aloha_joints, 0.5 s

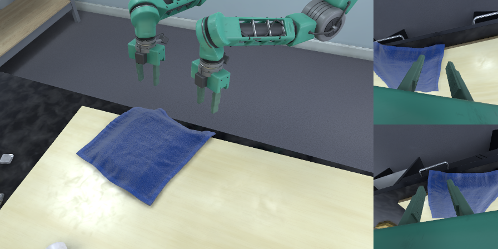R joints 2 -34 53 84 141 116 132, 407 -252 285, 14 -1 -99, -12 99 -3, 50. L joints -32 -4 27 85 132 125 151, 425 -7 300, 15 -1 -99, 28 96 3, 50. Torso joints 456. Base. Camera 1013 358 993, -53 -41 -74, -55 84 -7
[-0.551, -0.063, 0.473, 1.475, 2.311, 2.177, 2.628, 0.48, 0.035, -0.587, 0.919, 1.461, 2.461, 2.022, 2.306, 0.48, 0.456, 0.000, 0.000, 0.000]

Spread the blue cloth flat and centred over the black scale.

[-0.562, -0.095, 0.490, 1.516, 2.287, 2.191, 2.626, 0.48, 0.032, -0.630, 0.925, 1.519, 2.463, 2.013, 2.313, 0.48, 0.456, 0.000, 0.000, 0.000]
